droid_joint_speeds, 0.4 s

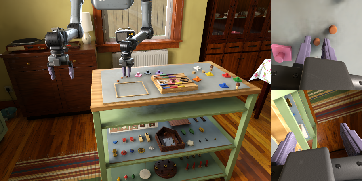R joints 30 2 3 69 0 -98 -3, 596 -276 146, 0 0 -100, 0 -100 0, 94. L joints -10 6 -30 102 2 -90 6, 318 86 32, 0 0 -100, -39 -92 0, 26. Torso joints 649. Base. Camera 1576 74 542, -89 5 -45, 6 100 -1

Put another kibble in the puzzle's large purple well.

[0.00, 0.00, 0.00, 0.00, 0.00, 0.00, 0.00, 0.00, 0.00, 0.00, 0.00, 0.00, 0.01, 0.00, 0.01, 0.87, 0.000, 0.000, 0.000, 0.000]
